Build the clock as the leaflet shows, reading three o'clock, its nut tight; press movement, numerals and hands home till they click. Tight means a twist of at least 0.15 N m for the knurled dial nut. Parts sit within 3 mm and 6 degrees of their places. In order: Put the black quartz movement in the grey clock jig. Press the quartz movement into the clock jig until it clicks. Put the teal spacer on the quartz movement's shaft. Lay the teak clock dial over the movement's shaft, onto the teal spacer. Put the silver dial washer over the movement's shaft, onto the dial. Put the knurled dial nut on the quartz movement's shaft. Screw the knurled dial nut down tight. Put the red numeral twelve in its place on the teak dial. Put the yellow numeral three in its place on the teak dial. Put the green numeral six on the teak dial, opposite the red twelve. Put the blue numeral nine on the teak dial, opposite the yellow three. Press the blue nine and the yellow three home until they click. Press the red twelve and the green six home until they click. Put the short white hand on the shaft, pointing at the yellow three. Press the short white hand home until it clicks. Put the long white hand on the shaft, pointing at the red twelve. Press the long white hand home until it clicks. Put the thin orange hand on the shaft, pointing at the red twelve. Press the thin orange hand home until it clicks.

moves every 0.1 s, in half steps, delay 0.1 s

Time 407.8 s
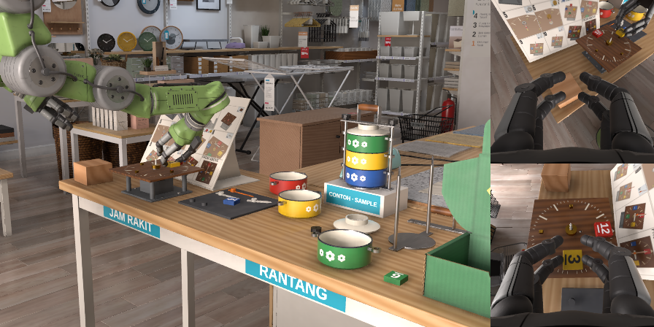C513 R449587659448571548568500573026t518479647i518521647m482523647r482477647e427531575 L369568695578562514517500402021t518518647i518482647m482482647r482518647e310540611

Rm500488497
Rm500488496r500511496
Rm500487496
Rr500512496
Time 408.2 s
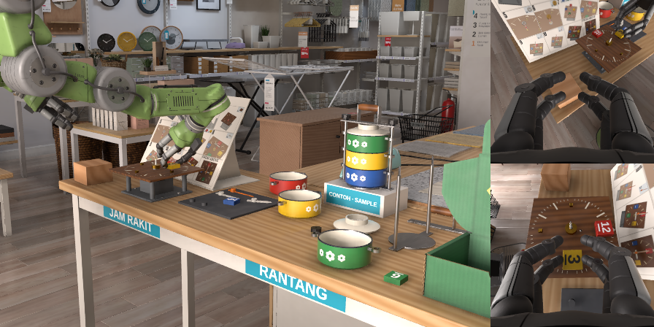C513 R449588659448571548568500573026t518479647i518521647m482523647r482477647e427531575 L369567695578562514517500402021t518518647i518482647m482482647r482518647e310540611

R500502497500504500500m500487496
R499506494500506500500m500486496r500513496
R499510494500506500500
R500512497
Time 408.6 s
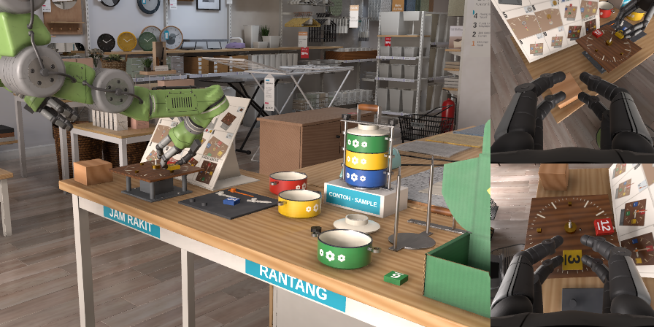C513 R449589658449571550570500571026t518479647i518521647m482522647r482477647e426532574 L369567695578562514517500402021t518518647i518482647m482482647r482518647e310540611

R498510499m500485496r500514496
R498506499
Rr500515496
Rm500485495
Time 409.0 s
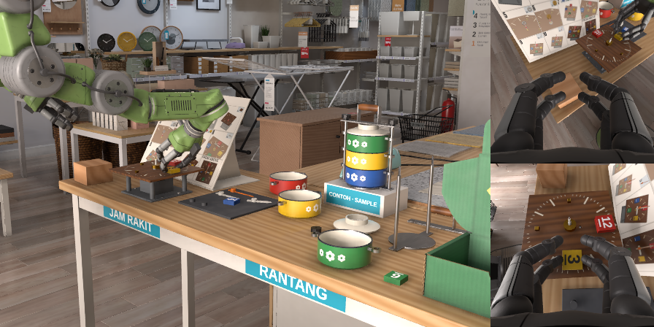C513 R449591659450571550571500571026t518479647i518521647m482522647r482477647e426533574 L369567695578562514517500402021t518518647i518482647m482482647r482518647e310540611

Rm500484495r500516495
hold
Rr500517495
hold
R500500497
Rm500483494r500518494
hold
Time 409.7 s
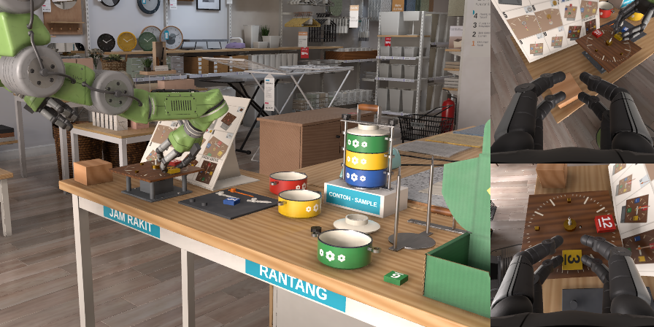C513 R449591658450571550571500571026t518479647i518521647m482522647r482477647e426533574 L369567695578562514517500402021t518518647i518482647m482482647r482518647e310540611

hold
Rt500495500i500505500m500488495r500514495
Rt500490500i500510500m500494496r500507496
Rt500487500i500514500m500500497r500501497
Ri500510500m500502498r500499497
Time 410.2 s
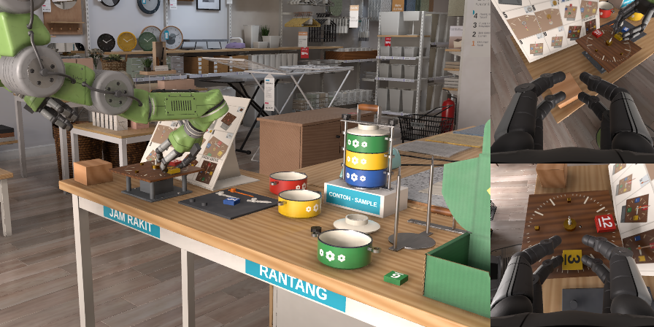C513 R449591658450571550571500571034t518474647i518525647m482523646r482477647e426533574 L369567695578562514517500402021t518518647i518482647m482482647r482518647e310540611

Rm500504499r500497498
R500498497m500505500r500495500
Rm500507501r500493501
Rm500508502r500492502
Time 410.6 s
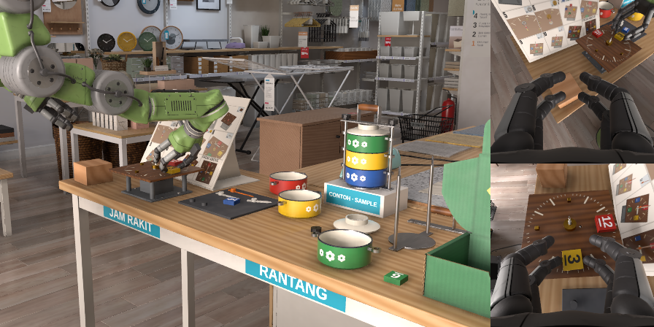C513 R449591658450571550571500571053t518465647i518534647m482527644r482474644e426533574 L369567695578562514517500402021t518518647i518482647m482482647r482518647e310540611

Rr500493502
hold
hold
hold
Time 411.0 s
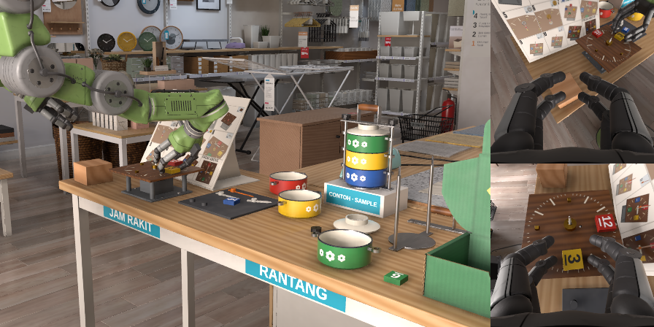C513 R449591658450571550571500571053t518465647i518534647m482534646r482466646e426533574 L369567695578562514517500402021t518518647i518482647m482482647r482518647e310540611

R498488499t500501500i500499500m500499500r500501500
R503478492500504500500t500512497i500484497m500485497r500516497
R527480470500518500500t500503500i500498500m500498500r500502500
R551488443500534500500t500508498i500490498m500490498r500510498
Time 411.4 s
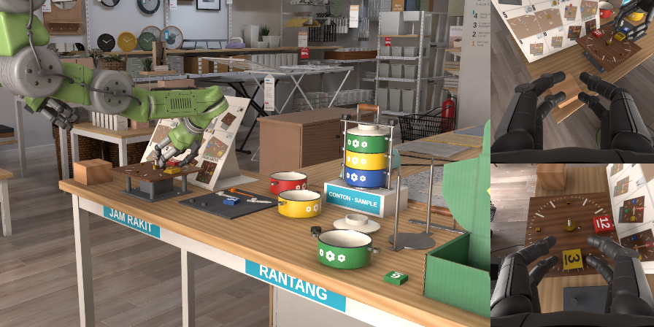C513 R450589657451571551573500569039t518472646i518527646m482527645r482473645e425533573 L369568695578562514517500402021t518518647i518482647m482482647r482518647e310540611

R564496428500542500500t500497501i500504501m500504501r500496501
R569500424500544500500m500503501
R571502425500546500500i500505501
R571502425500546500500
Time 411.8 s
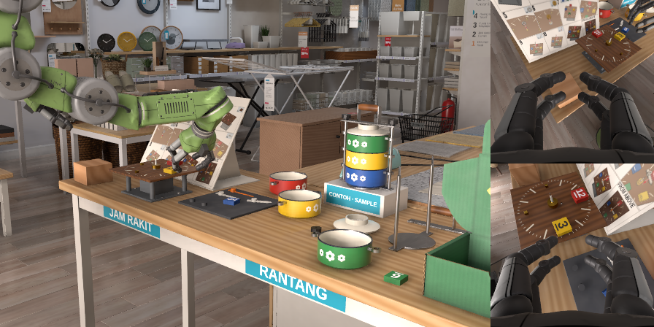C513 R465588642470571564590500543042t518470646i518529646m482529646r482471646e421536561 L369567695578562514517500402021t518518647i518482647m482482647r482518647e310540611

R569504424500546500500
R568502426501546498500
R569502424500546497500
R571500425498546499500
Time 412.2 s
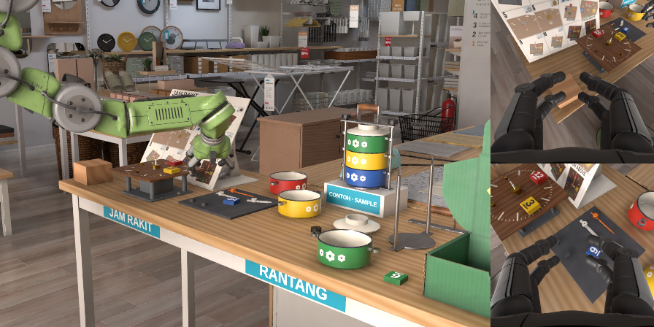C513 R481589627494570571600500509044t518470647i518530646m482530646r482470646e415539552 L369567695578562514517500402021t518518647i518482647m482482647r482518647e310540611

R571502425500548500500
R571502425500548500500
R570502427498546499500
R568502426498546499500
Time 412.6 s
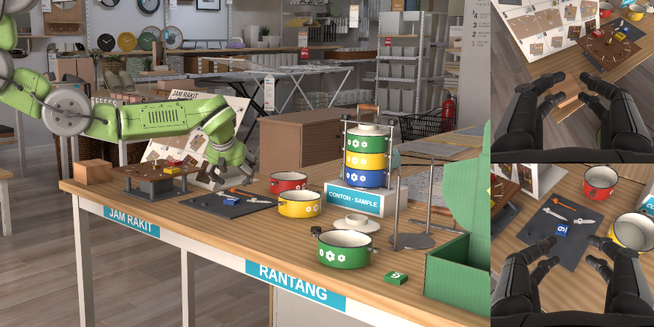C513 R498589610518570569597501474045t518470647i518530646m482530646r482470646e413540547 L369567695578562514517500402021t518518647i518482647m482482647r482518647e310540611

R569502424498546499500
R569502424498548499500
R565500424498548499500
R561500418498548499500
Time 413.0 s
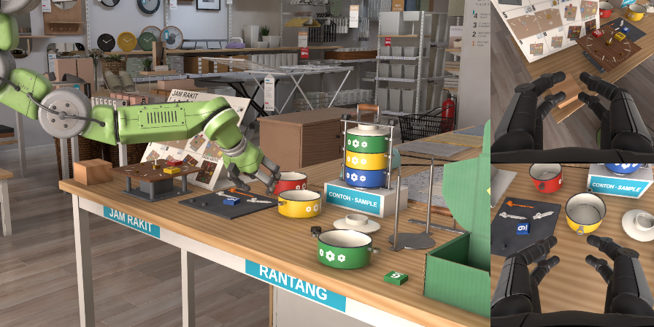C513 R514590594540571558582501443045t518470647i518530646m482530646r482470646e413540544 L369567695578562514517500402021t518518647i518482647m482482647r482518647e310540611

R555502414498550499500
R549502412498552499500
R544502408500552500500
R541502406501552498500
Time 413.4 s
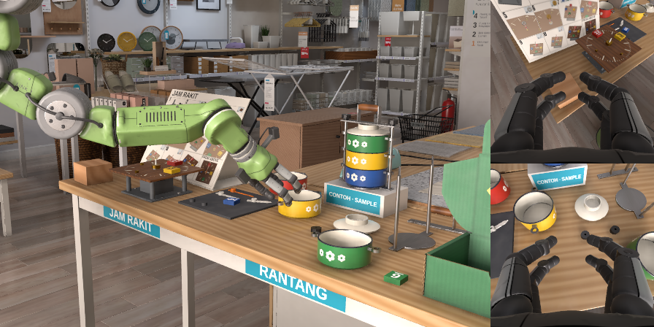C513 R526591574559571539555501417045t518470647i518530646m482530646r482470646e413540543 L369567695578562514517500402021t518518647i518482647m482482647r482518647e310540611

R541502406498550499500
R541502406498552499500
R539500405498552499500
R538500406498552499500
